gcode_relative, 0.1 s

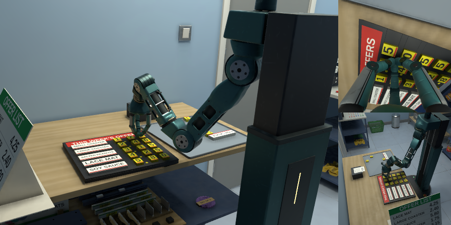R 492 153 834, 0 0 -100, -96 26 0, 0, tips 0 -7 152, 6 3 152, -6 3 153. Base. Camera -674 781 1377, 79 -52 -32, -54 -84 5

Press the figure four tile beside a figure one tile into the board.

G91 G1 X-10.6 Y10.7 Z-1.7 A0.0 B0.0 C0.0 S14.6
